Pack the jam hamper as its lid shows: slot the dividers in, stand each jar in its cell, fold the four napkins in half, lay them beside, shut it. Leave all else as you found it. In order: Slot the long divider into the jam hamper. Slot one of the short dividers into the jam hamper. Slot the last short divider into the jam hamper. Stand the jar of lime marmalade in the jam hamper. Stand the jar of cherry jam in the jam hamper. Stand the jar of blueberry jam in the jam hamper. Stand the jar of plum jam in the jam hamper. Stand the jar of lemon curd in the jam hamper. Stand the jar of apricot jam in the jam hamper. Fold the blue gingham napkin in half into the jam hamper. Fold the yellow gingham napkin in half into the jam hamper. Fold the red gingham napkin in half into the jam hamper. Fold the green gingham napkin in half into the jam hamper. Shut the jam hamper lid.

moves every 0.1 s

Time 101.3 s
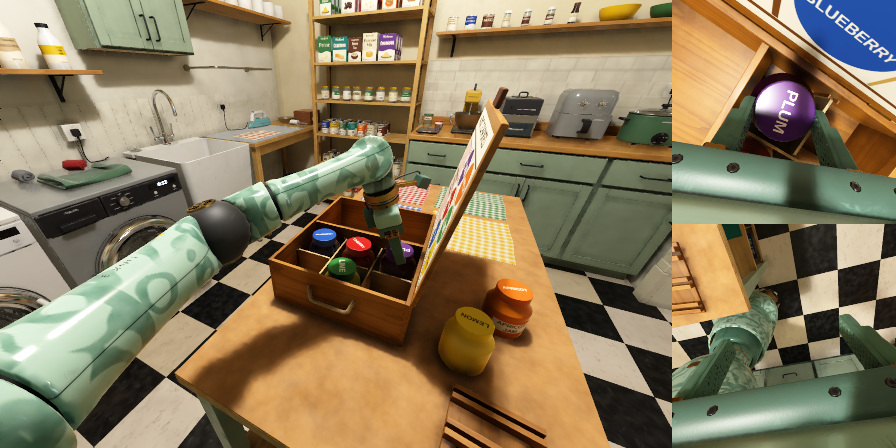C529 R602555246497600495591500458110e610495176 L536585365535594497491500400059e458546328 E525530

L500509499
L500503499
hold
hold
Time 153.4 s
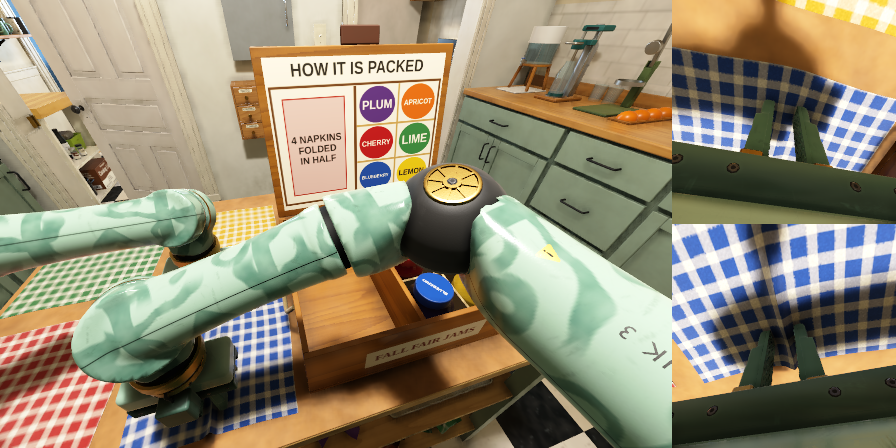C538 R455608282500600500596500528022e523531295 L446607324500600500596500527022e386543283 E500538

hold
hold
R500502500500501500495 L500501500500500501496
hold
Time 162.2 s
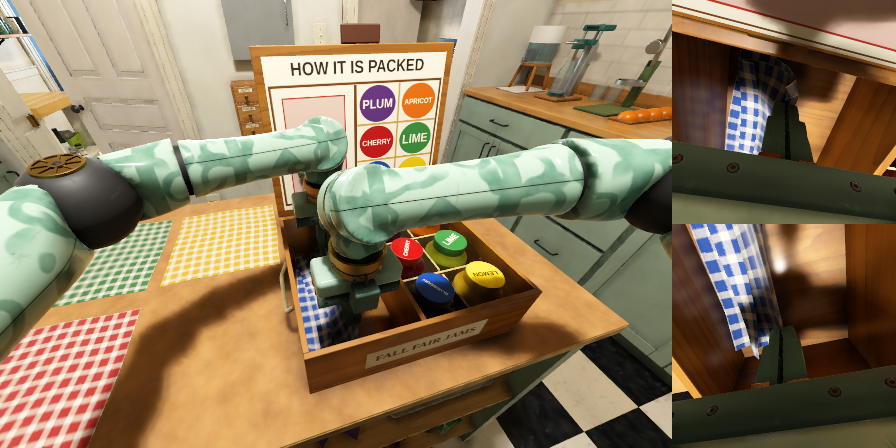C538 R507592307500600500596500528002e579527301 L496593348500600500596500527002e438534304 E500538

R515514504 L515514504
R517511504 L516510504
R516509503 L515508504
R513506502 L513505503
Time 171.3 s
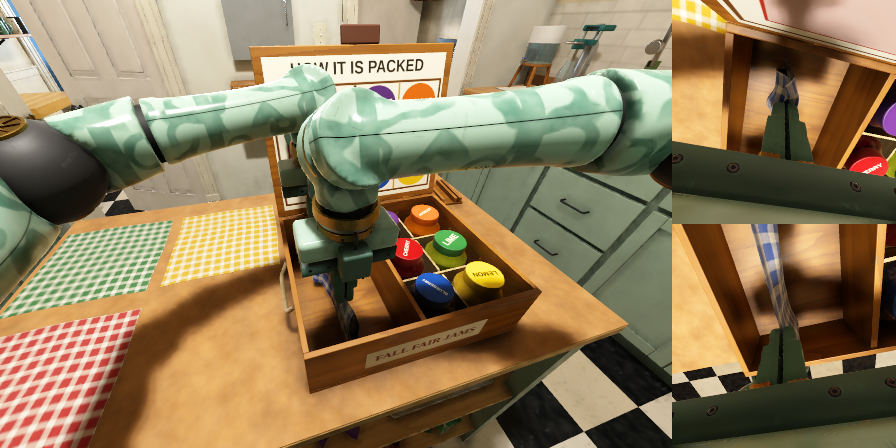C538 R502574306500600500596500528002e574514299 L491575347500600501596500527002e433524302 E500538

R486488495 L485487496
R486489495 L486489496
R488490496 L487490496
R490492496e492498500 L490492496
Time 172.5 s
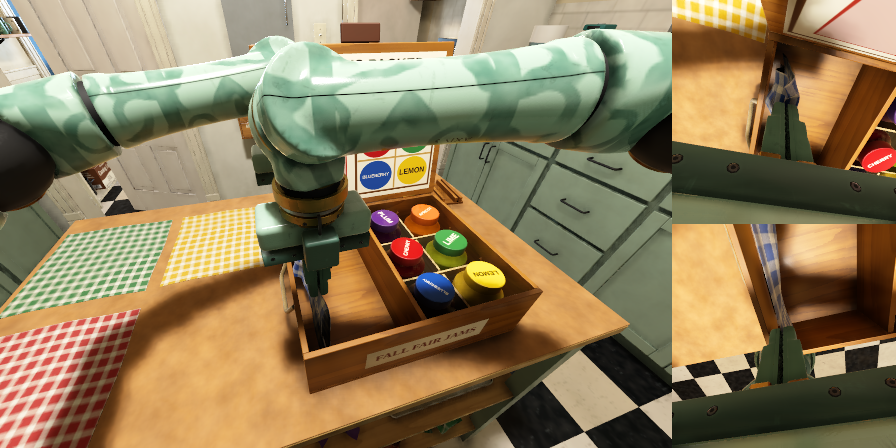C538 R494568303500600500596500528002e566510298 L483568344500600500596500527002e426520300 E500538

hold
hold
hold
hold
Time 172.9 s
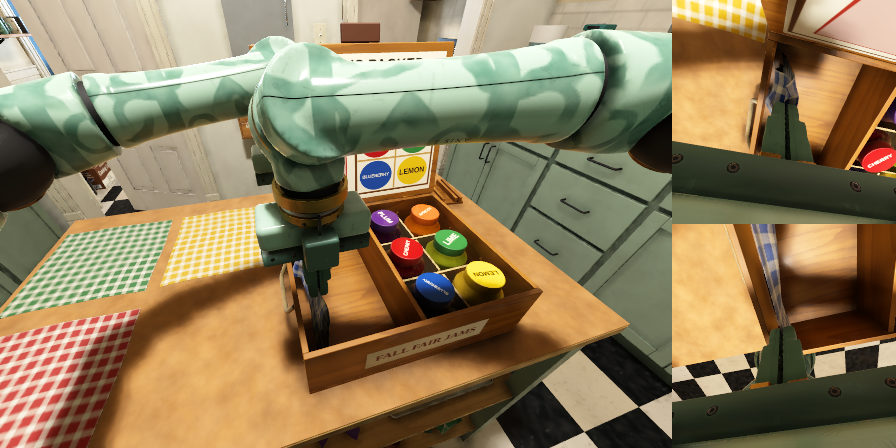C538 R494568303500600500596500528002e566510298 L483568344500600500596500527002e426520300 E500538

hold
hold
hold
hold
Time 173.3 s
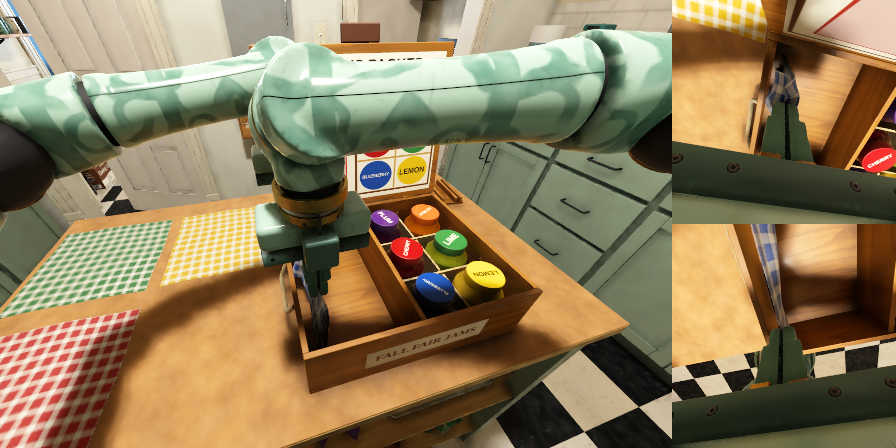C538 R494568303500600500596500528002e566510298 L483568344500600500596500527002e426520300 E500538

hold
hold
hold
R499502499 L499502499
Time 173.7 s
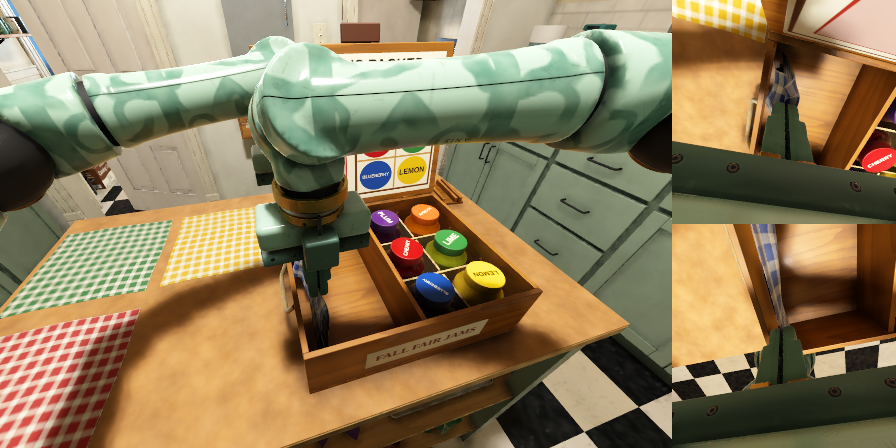C538 R494568303500600500596500528002e566510298 L483568344500600500596500527002e426520300 E500538

R498505499 L498505499
R497508499 L498508498
R497510499 L498510498
R498512499 L498511498
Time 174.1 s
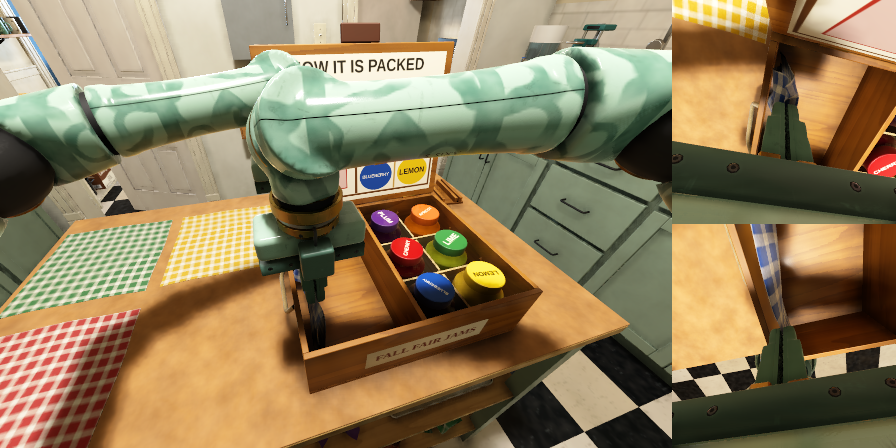C538 R493572303500600500596500528002e565512299 L483572344500600501596500527002e424522301 E500538

R498512500 L498512498
R498512500 L498512499
R499511500 L499511499
R500509499 L500509499
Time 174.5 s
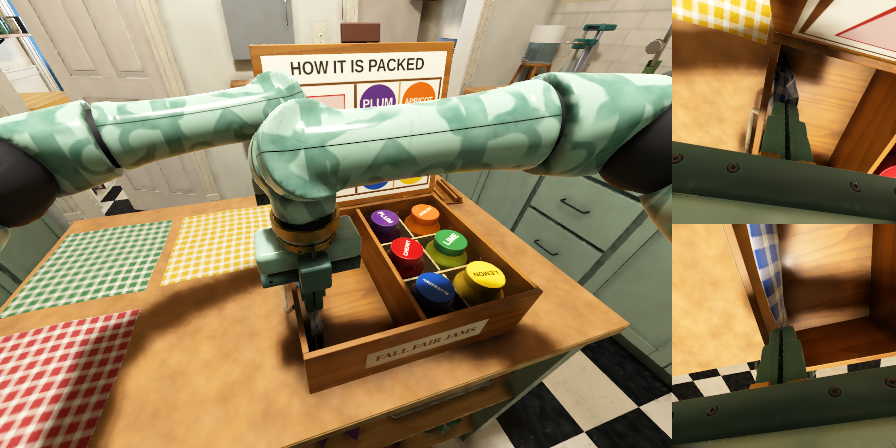C538 R492577303500600500596500528002e564515300 L482577343500600500596500527002e423525301 E500538

R500506499 L500506499
hold
L500500499
hold
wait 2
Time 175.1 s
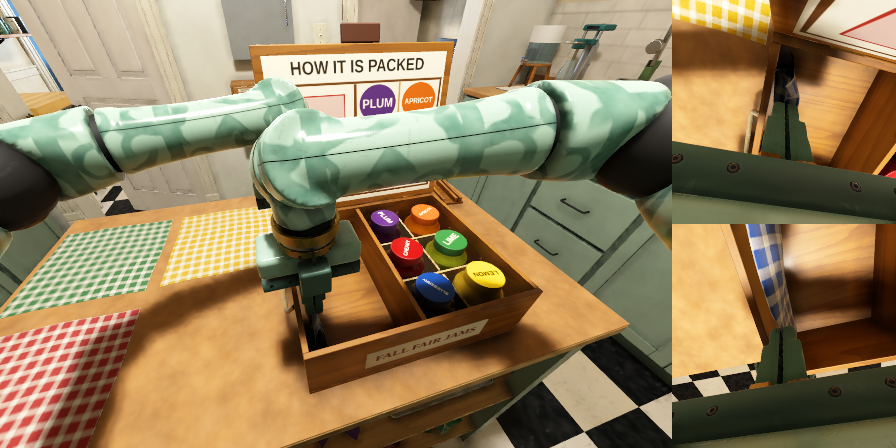C538 R492578303500600500596500528002e564516300 L482578343500600500596500527002e422526301 E500538

R503500500 L503500501
R507501501 L506501502
R510503502 L510502502
R512503503 L512503503
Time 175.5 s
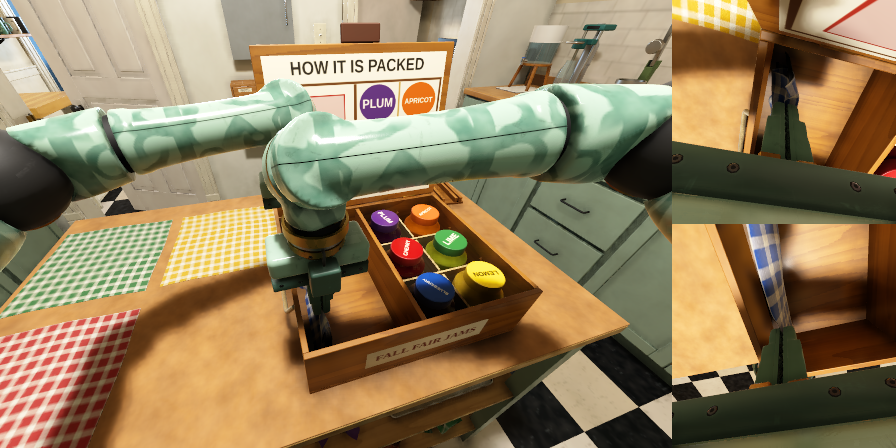C538 R495579304500600500596500528002e567516300 L485579344500600500596500527002e425526302 E500538

R512504503 L512504503
R512505502 L511504503
R512505502 L511505503
R512505502 L511505503
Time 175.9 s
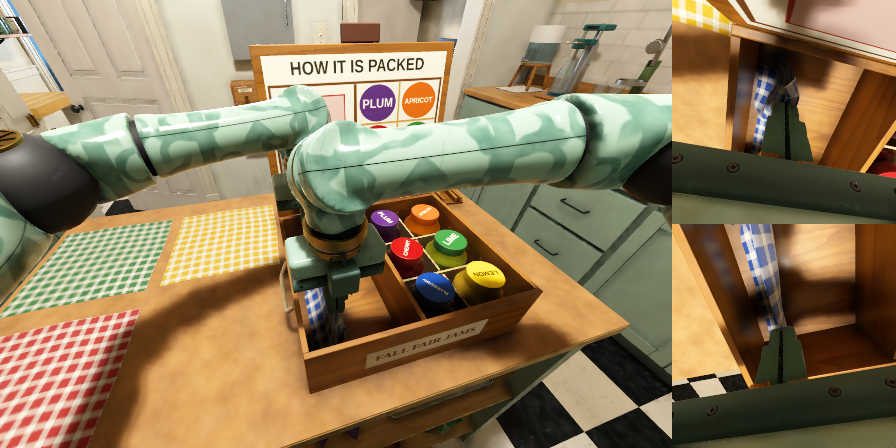C538 R500581305500600500596500528002e572518300 L490582346500600500596500527002e430528303 E500538

R511506503 L512506503
R511506502 L511506503
R511507502 L511507503
R511507503 L511507502
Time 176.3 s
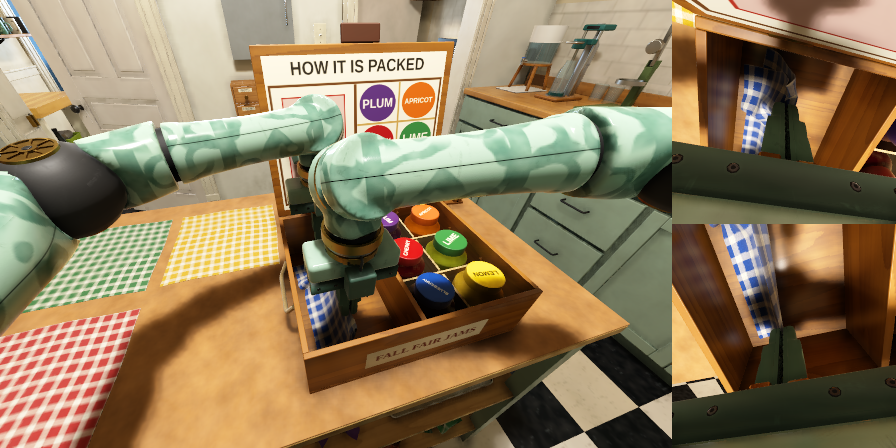C538 R505584307500600500596500528002e576520300 L494585347500600500596500527002e436530304 E500538

R510508503 L510507502
R510508502e509511500 L510508502
R510508502e510509499 L510509502
R510509502e509508499 L509509502
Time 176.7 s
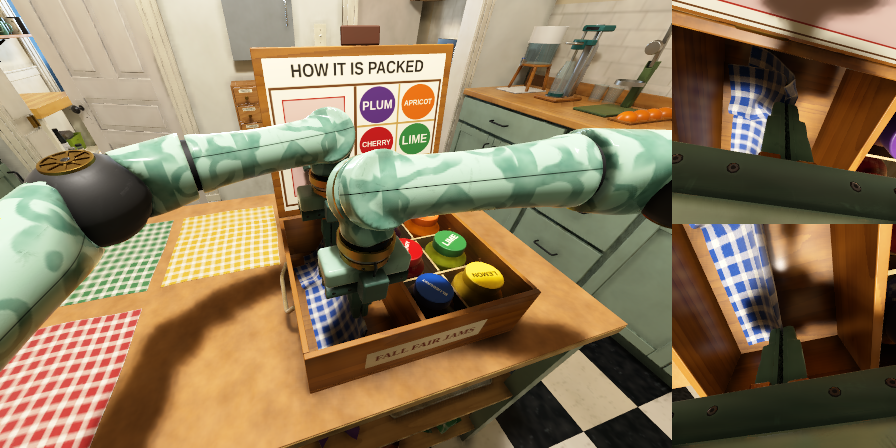C538 R509589308500600500596500528002e580525300 L499589349500600500596500527002e441533304 E500538

R509510502 L509509502
R508510502 L509509503
R508509502 L508509503
R509509501 L508509501
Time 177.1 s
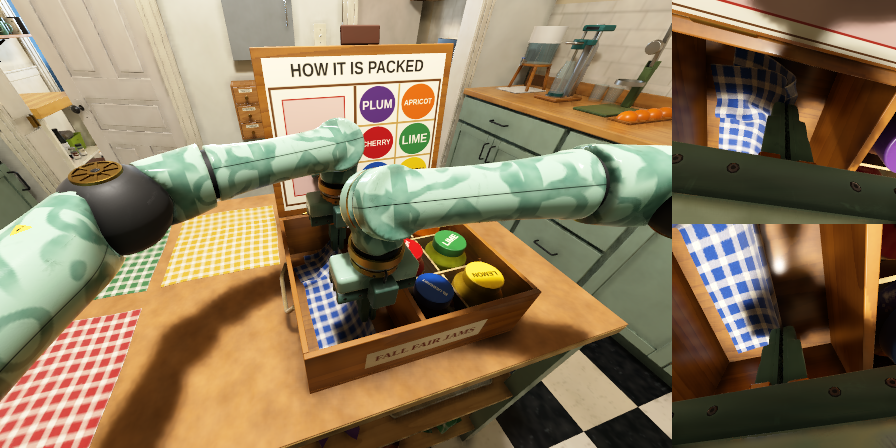C538 R513593309500600500596500528002e584528300 L502593350500600500596500527002e445535304 E500538

R508510502 L508510501
R507510502 L507510502
R507510501 L507510502
R506509501 L506508501
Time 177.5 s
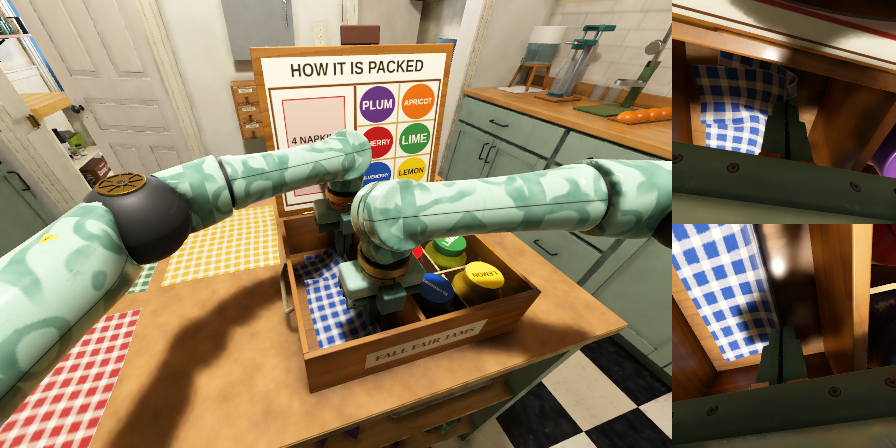C538 R516597310500600500596500528002e587531299 L505598351500600500596500527002e449538304 E500538

R505507501 L505507501
R503504501 L503505501
R502502500
hold
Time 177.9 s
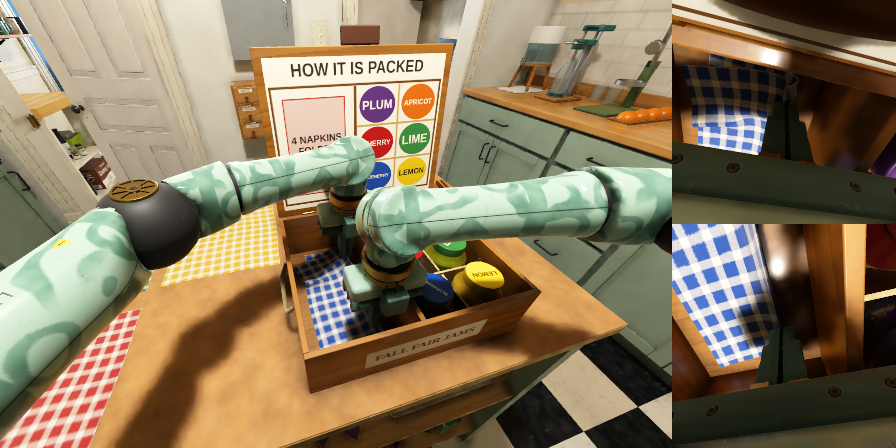C538 R517599311500600500596500528002e588533299 L507600351500600500596500527002e452540304 E500538

hold
hold
hold
R500499499500500500522 L500499499500500500522
hold
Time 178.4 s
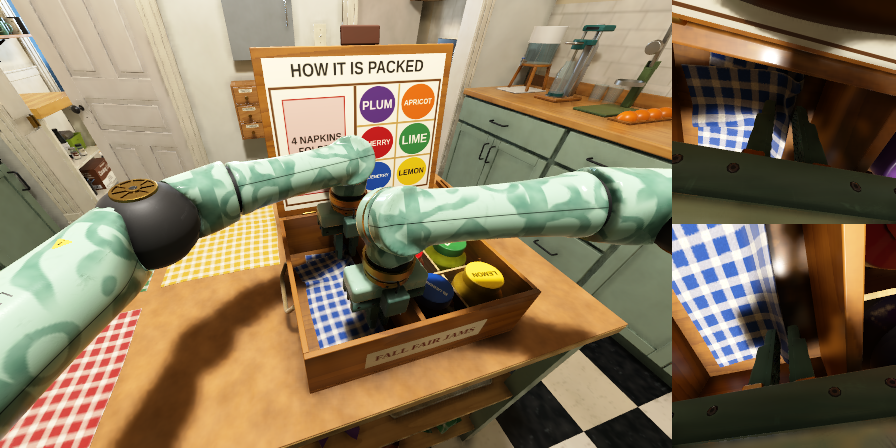C538 R517599311500600500596500528010e588533299 L507599351500600500596500527020e451540304 E500538

hold
L500500500
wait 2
L500499499
hold
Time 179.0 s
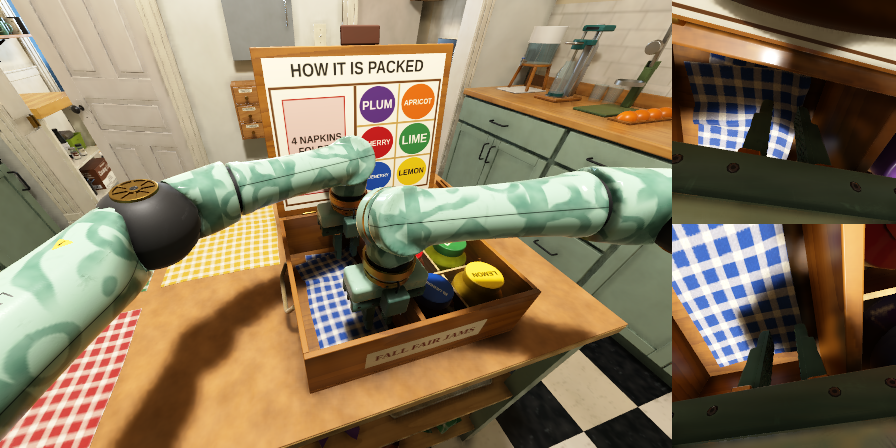C538 R517599311500600500596500528024e588533299 L507600351500600500596500527024e452540304 E500538

hold
hold
R500493500 L500492499
R499484499 L500484499
R498475498 L498475499
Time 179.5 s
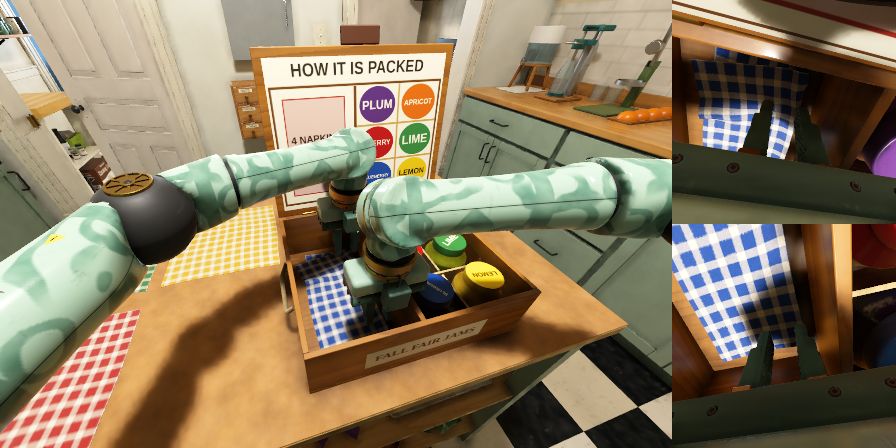C538 R517595310500600500596500528024e588531299 L507595351500600500596500527024e451538304 E500538

R496471497 L496471498
R493470496 L493469496
R489471494 L489471494
R485472492 L486472493
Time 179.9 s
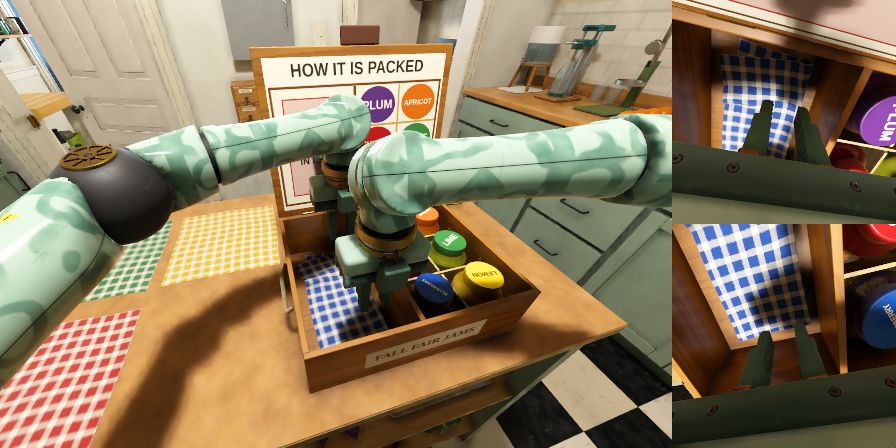C538 R514583309500600500596500528024e586522298 L503583350500600501596500527024e447531304 E500538

R484474491 L484474492
R487480492e487488500 L486480493
R491486494 L491486495
R495493497 L496493497
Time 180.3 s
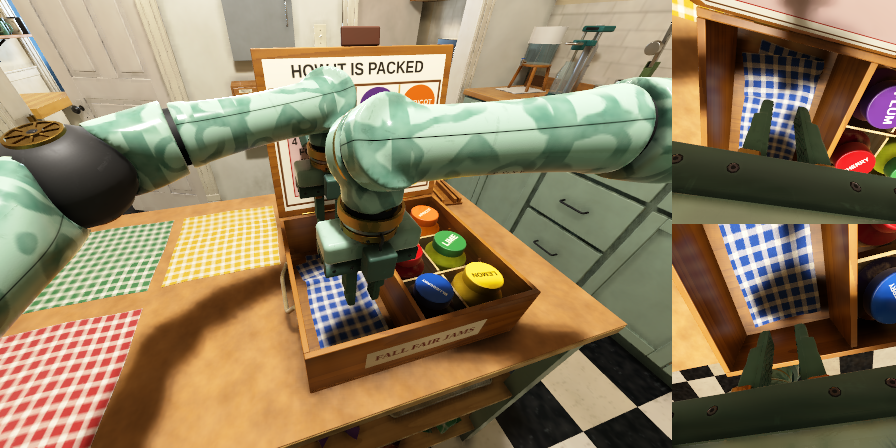C538 R509575306500600500596500528024e581516298 L498576347500600501596500527024e441526303 E500538

hold
hold
hold
R501499496500500500503 L500503500503498501525
R502498492500500500508 L499508500506496502540
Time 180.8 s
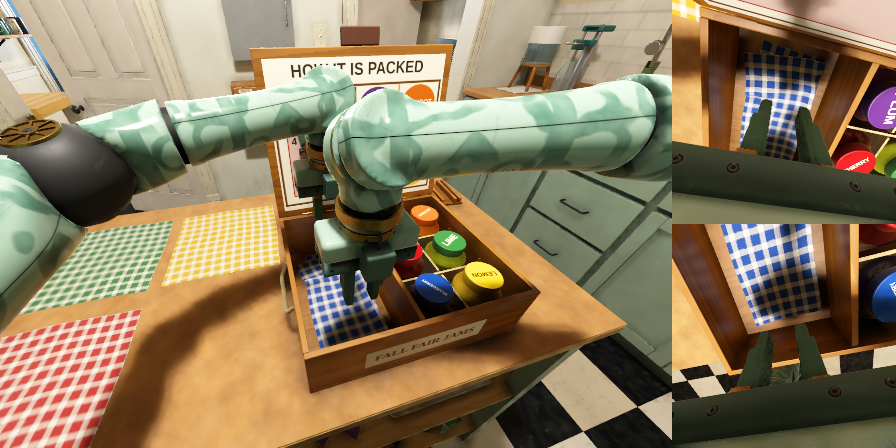C538 R508575306500600500596500528025e581515298 L498576347500600501596500527026e440526303 E500538

R502497488 L498515500509495503540
R502497485500500500506 L498520500511494503534
R502496484 L498524500509495503500
R502496484500500500505 L499526500505497502500
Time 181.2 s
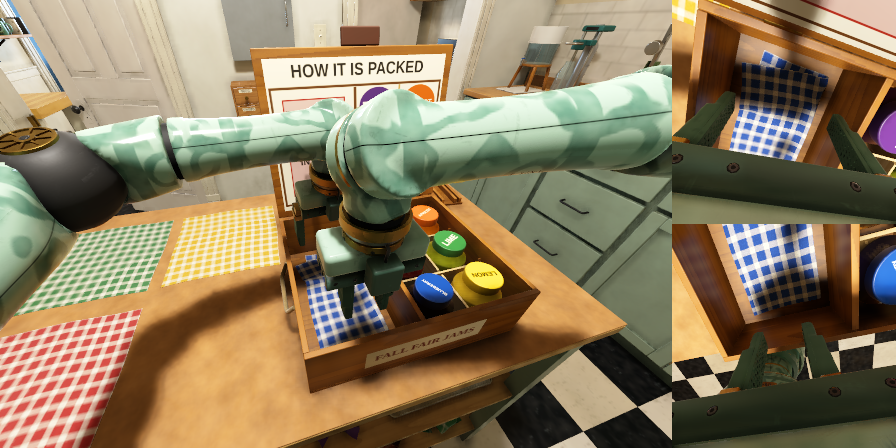C538 R509574300500600500596500528038e582513296 L497584348494599515593500536098e437528304 E500538

R503497484 L500527501
R503497485 L500526500
R502497488 L499520500
R501498491 L500514499
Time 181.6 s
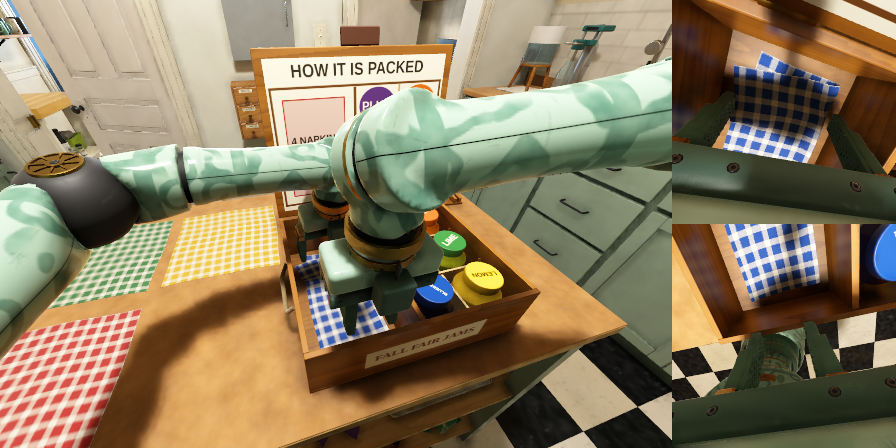C538 R511573294500600500596500528043e583511295 L497595348493598516593500537098e437534304 E500538

R500499495 L500507499
R500499498500500500503
hold
hold
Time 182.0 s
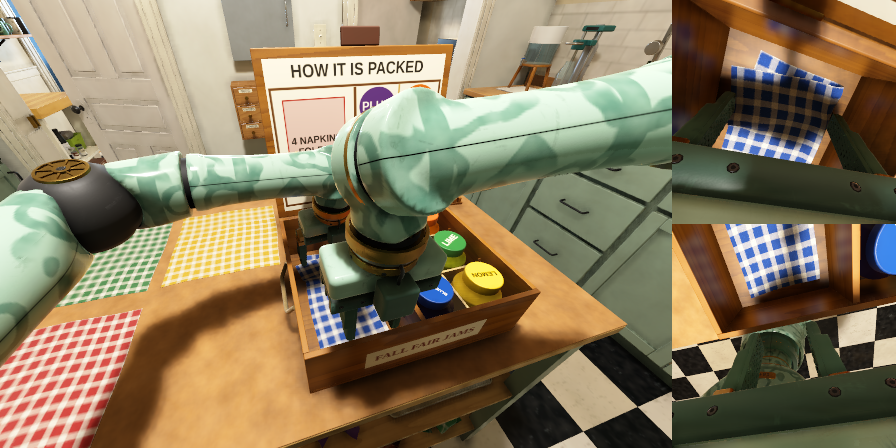C538 R511573293500600500596500528046e583510295 L497597348493598516593500536098e437535304 E500538

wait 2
L500502500
L500506500
L500510500
L499512500
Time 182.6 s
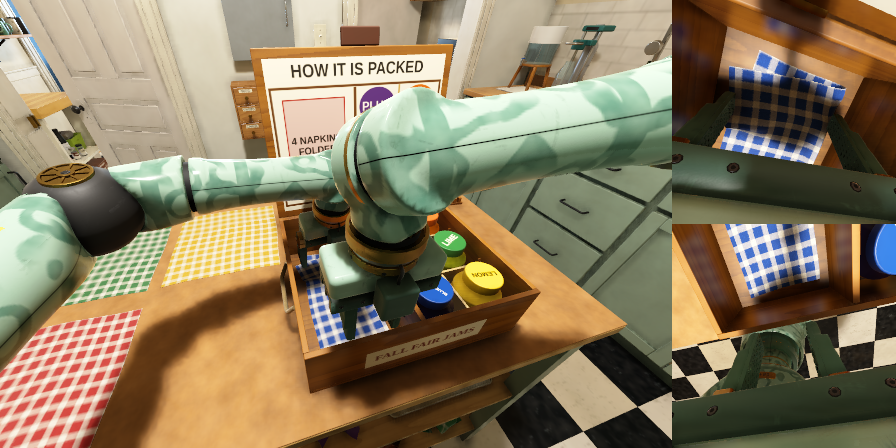C538 R511573293500600500596500528046e583510295 L497599348493598516593500537098e437536304 E500538

L499512500
L500512500
L500509500
L500507500
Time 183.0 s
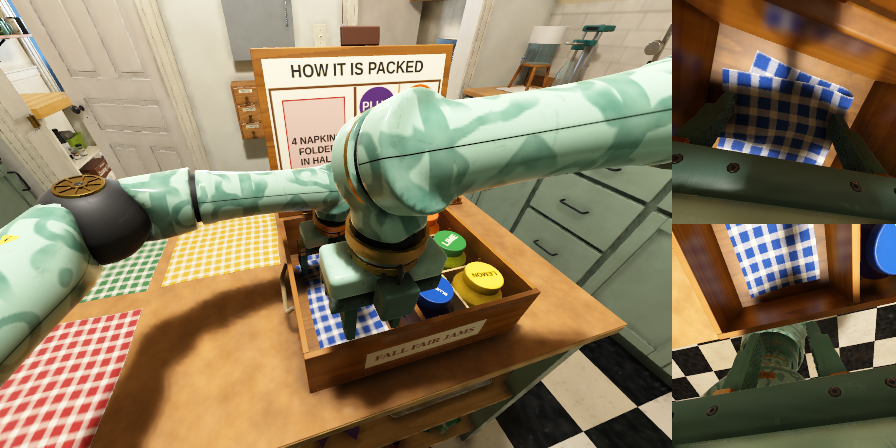C538 R511573293500600500596500528046e583510295 L497604348493598516593500537098e437540305 E500538

hold
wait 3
L499500500
L500501500
hold
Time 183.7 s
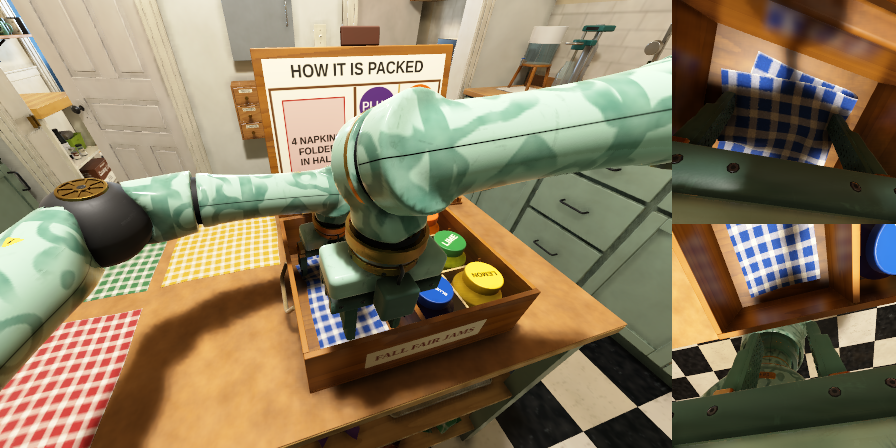C538 R511573293500600500596500528046e583510295 L497605349493598516593500536098e437540305 E500538

L500501499
hold
hold
L500501500500500499500
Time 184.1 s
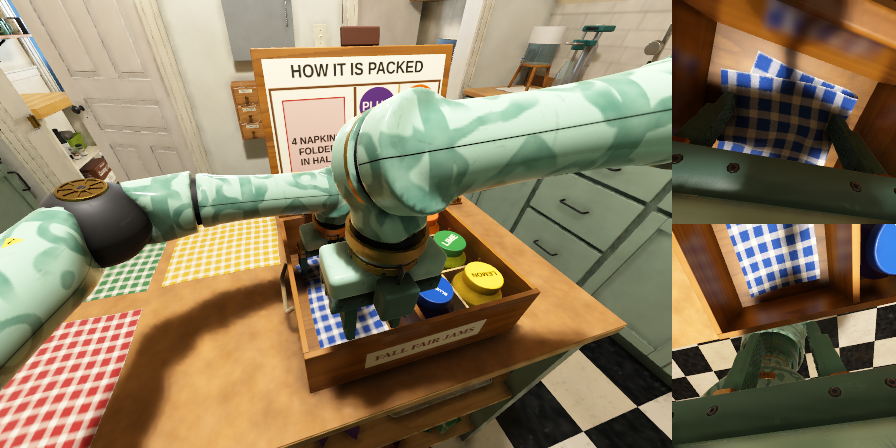C538 R511573293500600500596500528046e583510295 L497605349494598516593500537098e437540305 E500538

hold
L500501499501500499500
hold
hold
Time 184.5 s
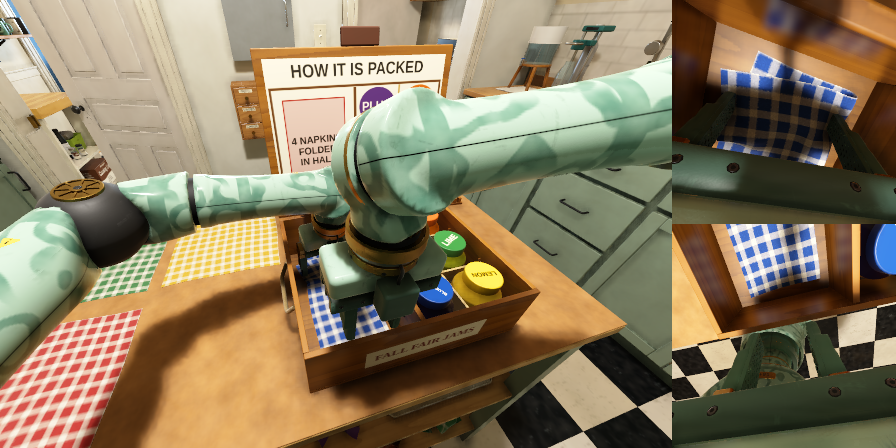C538 R511573293500600500596500528046e583510295 L497605349495598517593499537098e436540305 E500538

hold
L500502500500501500497
L500502501500503499500
L500502501500504499500
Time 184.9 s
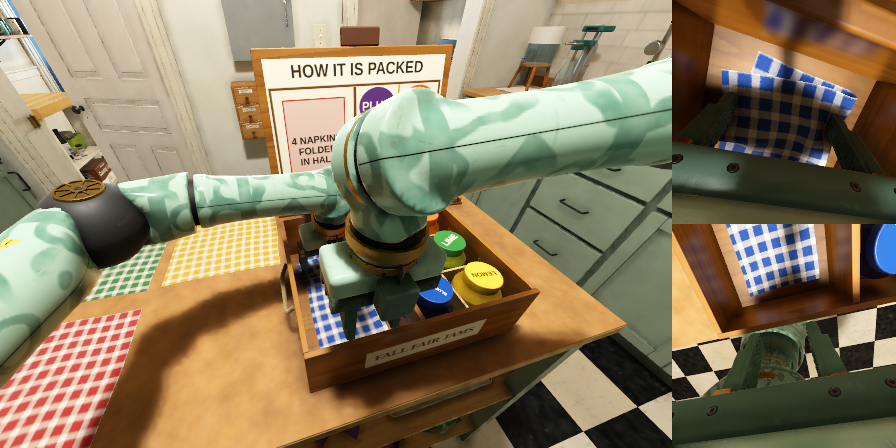C538 R511573293500600500596500528046e583510295 L497605349495598517594499534095e436541305 E500538

L499502502500505499497
L499502502500505500500
L499502503500505500500
L499502503500505499500
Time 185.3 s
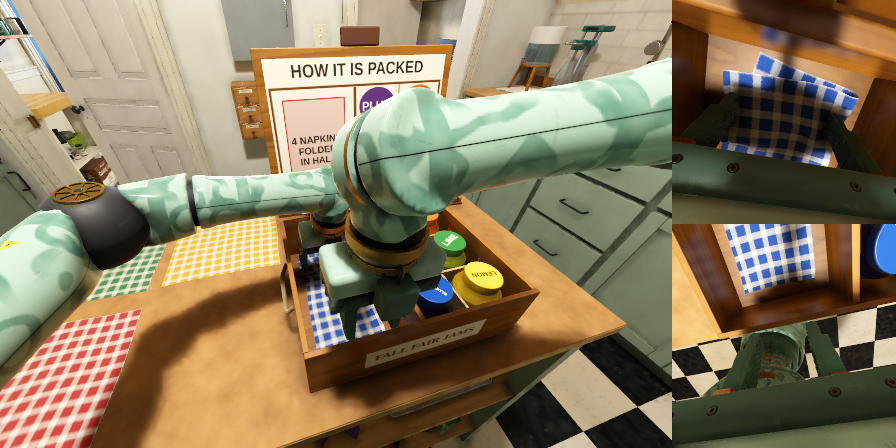C538 R511573293500600500596500528046e583510295 L497605350496598517596499527092e436541305 E500538

L499502502500505499497
L498502502500506500496
L499502503500506500500
L499502503501504499500
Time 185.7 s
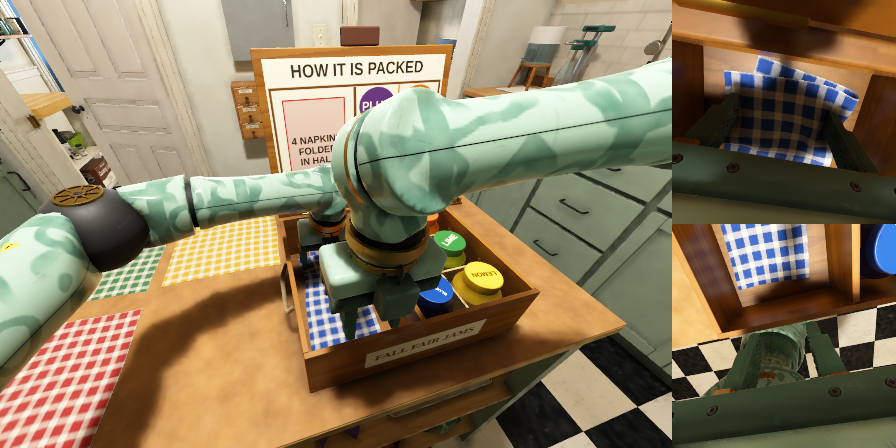C538 R511573293500600500596500528046e583510295 L496605351497599517598499520088e435542305 E500538

L499502502501503499500
hold
hold
L500502500500500500503
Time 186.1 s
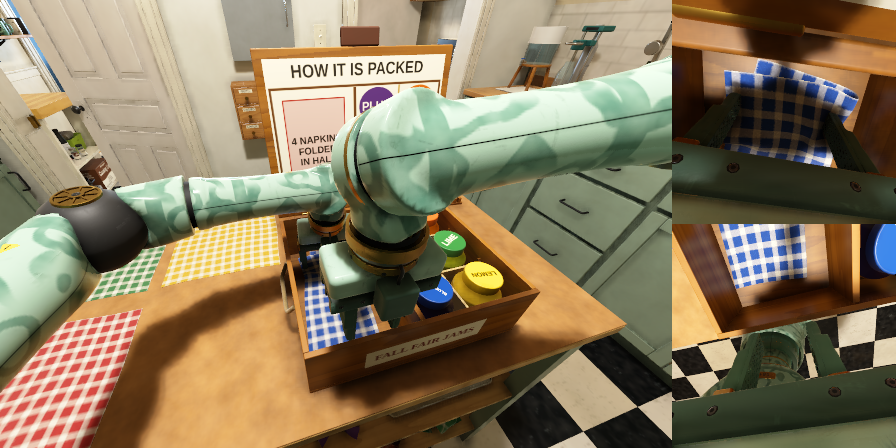C538 R511573293500600500596500528046e583510295 L496605351498598518598499518088e435542305 E500538

hold
L500502500500500499500
hold
hold
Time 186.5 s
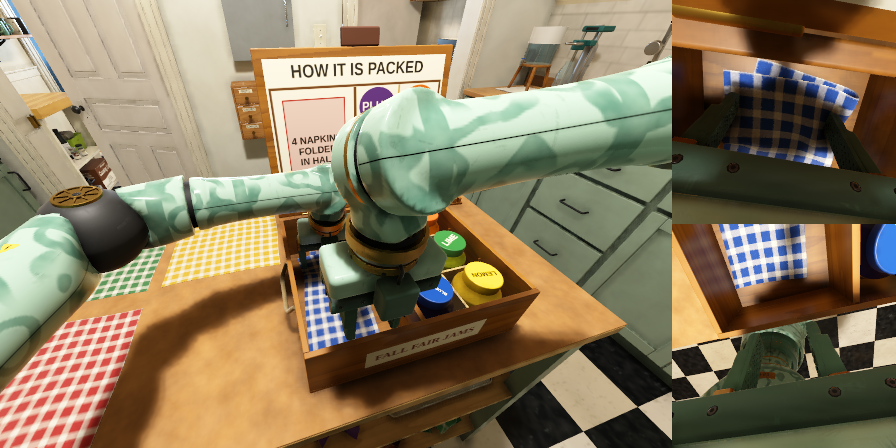C538 R511573293500600500596500528046e583510295 L496605351498598517598499518091e435542305 E500538

hold
L499502500500500500497
hold
hold
hold
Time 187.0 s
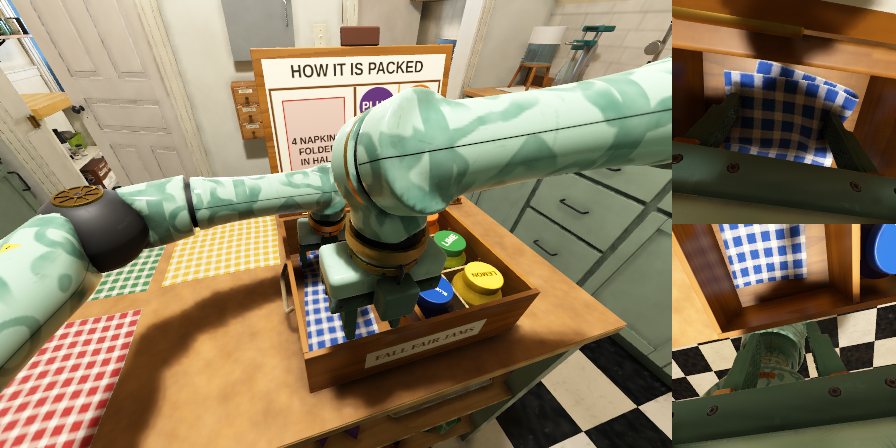C538 R511573293500600500596500528046e583510295 L496606351498598517598499518088e435542305 E500538

L500492499
L501480497
L501466496501500499503
L501459494500500499500
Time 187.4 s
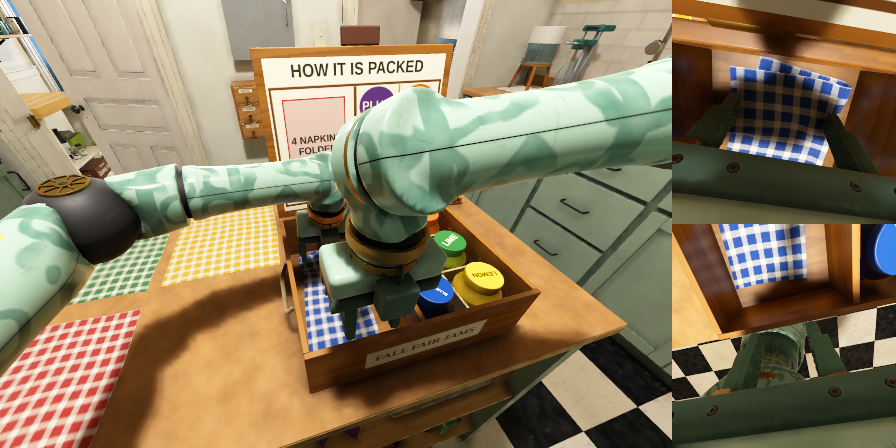C538 R511573293500600500596500528046e583510295 L496600350498598517598499518088e434538304 E500538

L500456492498499499500
L499457490495498500500
L494459487491495499500
R500500499 L488463484488494498497
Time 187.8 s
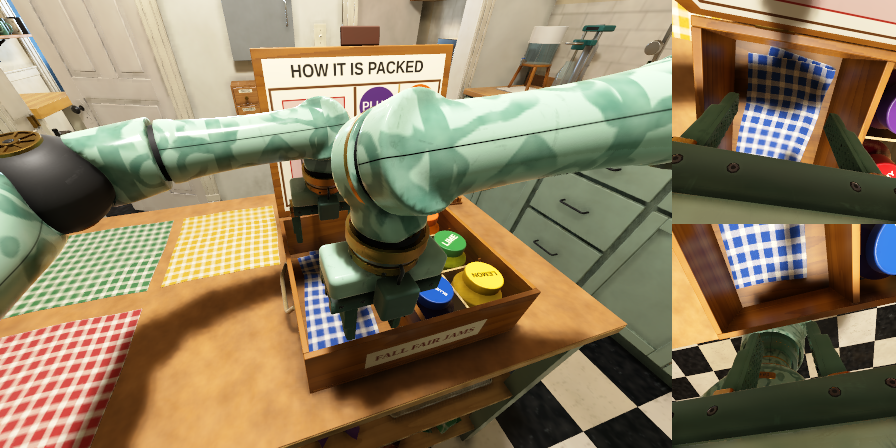C538 R511573293500600500596500528046e583510295 L495580346499599511598499521091e433527303 E500538

L476474484490494499500
L465485486493496500500
L457493488496498500500
L455497490498499500496
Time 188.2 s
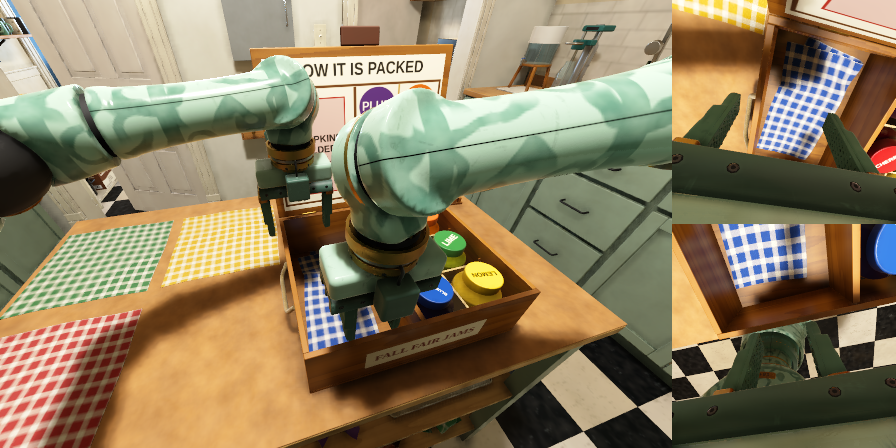C538 R511573293500600500596500528046e583510295 L482572341500600501596500527088e421521300 E500538

L455500491
L456501492499500500500
L455501492
L455501492499500501496
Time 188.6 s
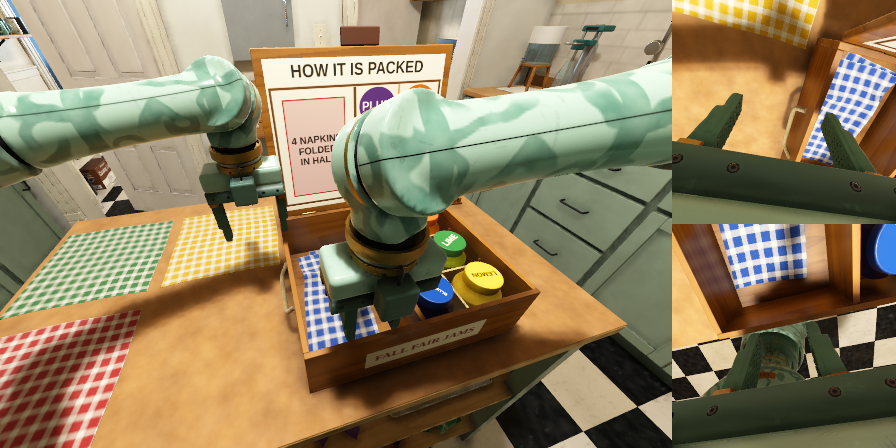C538 R511573293500600500596500528046e583510295 L464572338500600501596499527084e405522294 E500538

L455503493
L458509497
L466520506
L476529515
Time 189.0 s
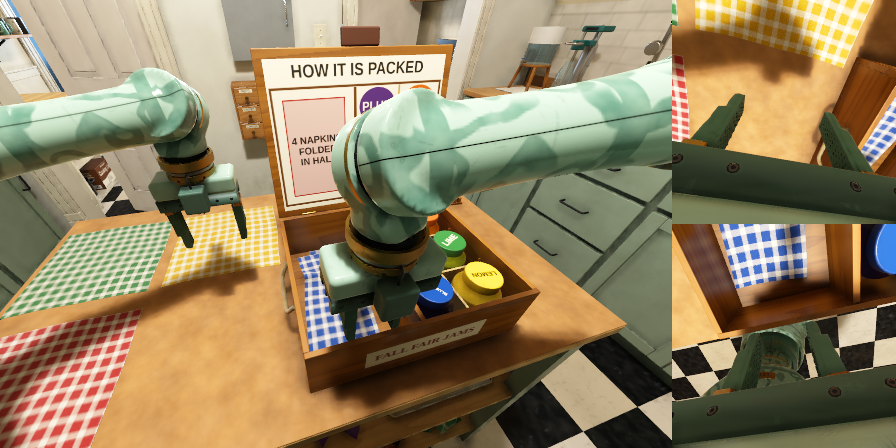C538 R511573293500600500596500528046e583510295 L448575337500600501596500527080e393526288 E500538

L483535520
L487535521e503526506
L489533520
L490530518
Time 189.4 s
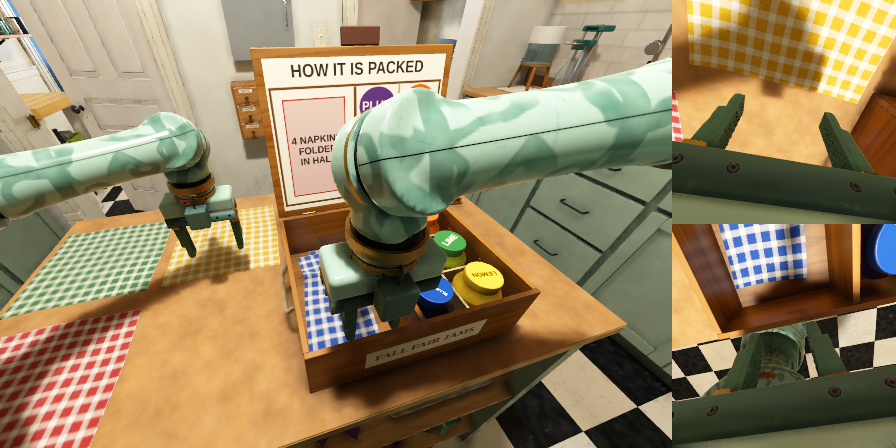C538 R511573293500600500596500528046e583510295 L441591346500600500596500527080e394536290 E500538

L492524515
L494517511
L498509506
hold
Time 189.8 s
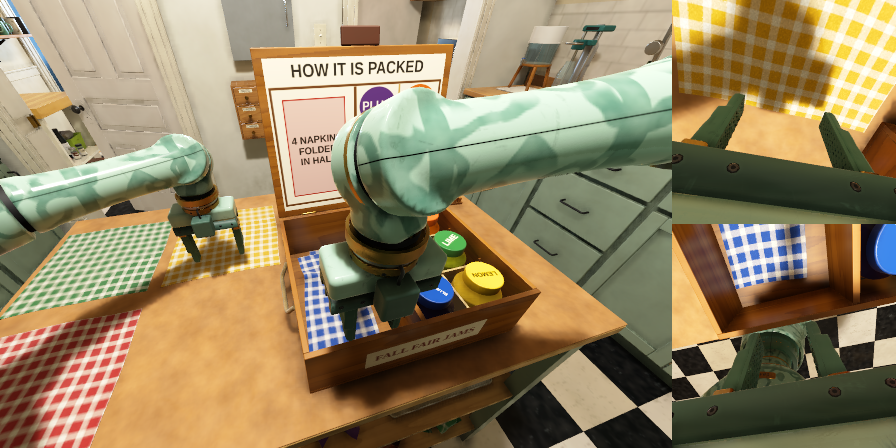C538 R511573293500600500596500528046e583510295 L438599351500600500596500527080e396541291 E500538

L500500500
hold
hold
L500505500
L500510500
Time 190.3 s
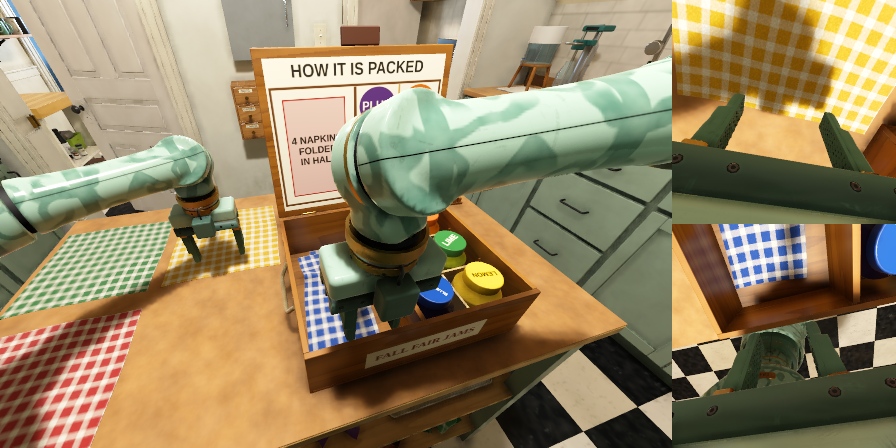C538 R511573293500600500596500528046e583510295 L438600351500600500596500527080e396541291 E500538

L500513500
L500513500
L499513500
L499511500
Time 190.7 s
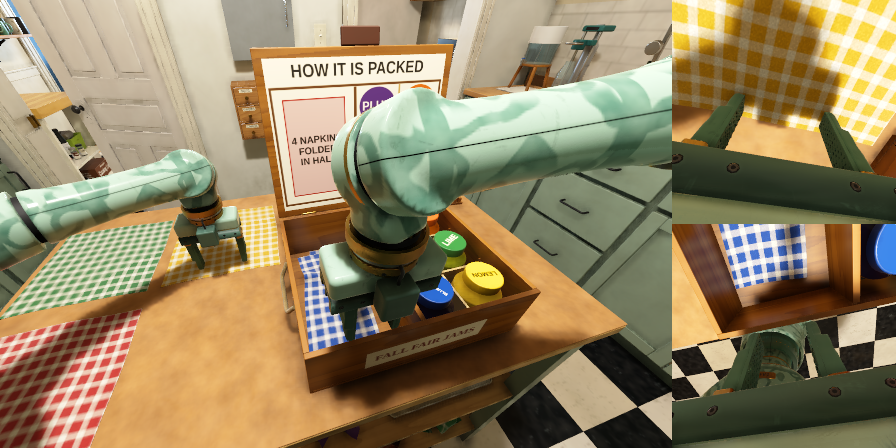C538 R511573293500600500596500528046e583510295 L438606351500600500596500527080e396545291 E500538

L499507500
hold
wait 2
L500501500
hold
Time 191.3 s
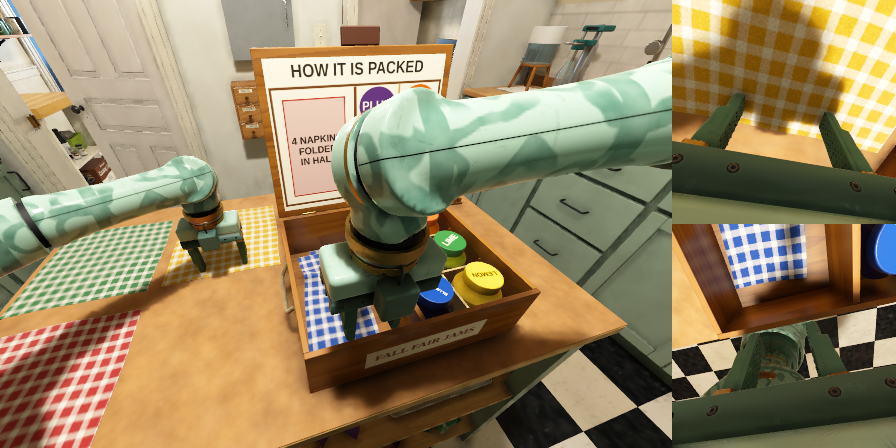C538 R511573293500600500596500528046e583510295 L438608351500600500596500527080e397546291 E500538

L500501499
hold
hold
L502501494
L504501488
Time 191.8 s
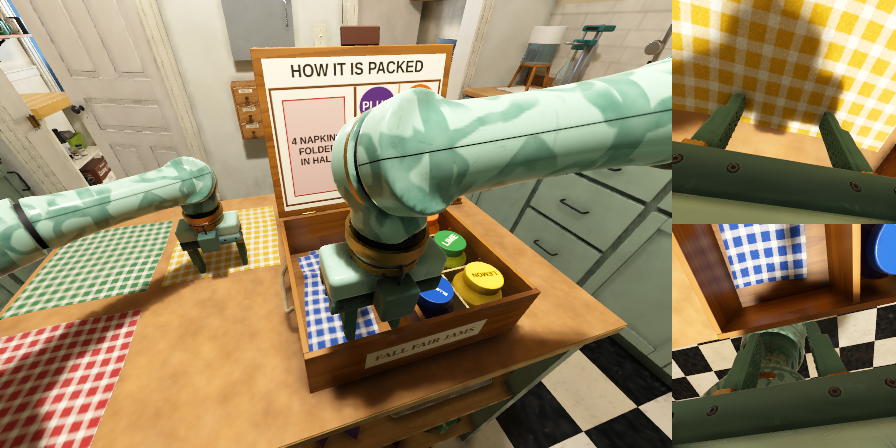C538 R511573293500600500596500528046e583510295 L438608350500600501596500528080e396546291 E500538

L506501481
L507501476
L507502474
L507502474
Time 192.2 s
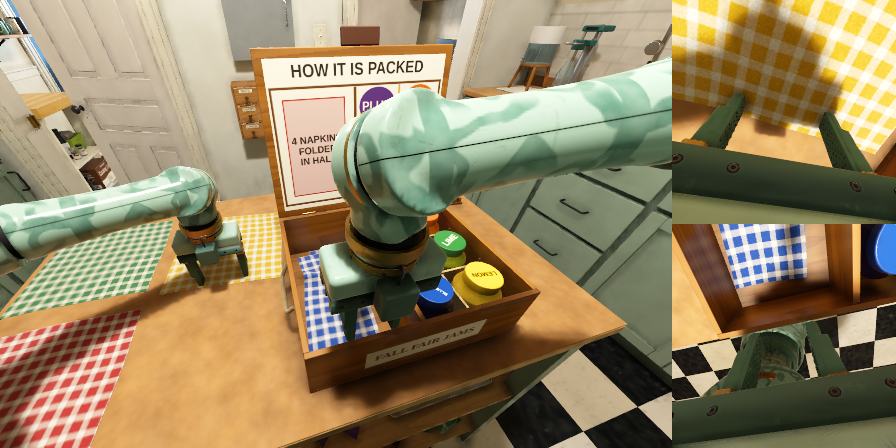C538 R511573293500600500596500528046e583510295 L441608342500600501596500528080e392545288 E500538

L508502473
L508502473
L508502473
L507502473
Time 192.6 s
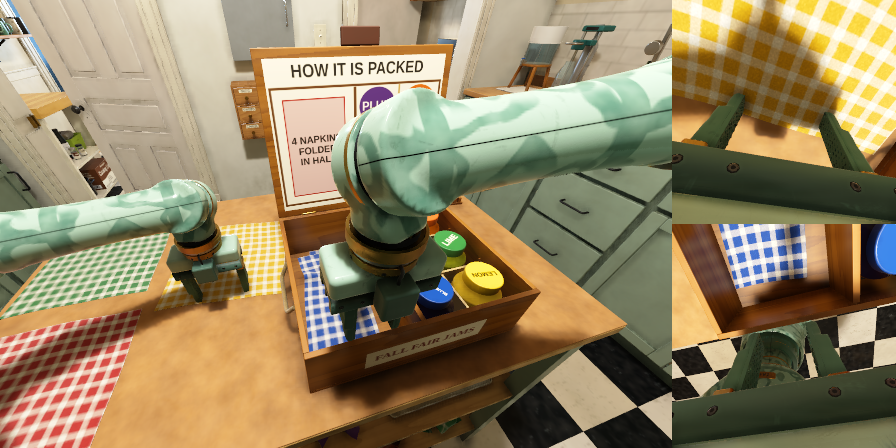C538 R511573293500600500596500528046e583510295 L444608331500600501596500528080e388544285 E500538

L507502475
L506502478
L505502482
L504502485
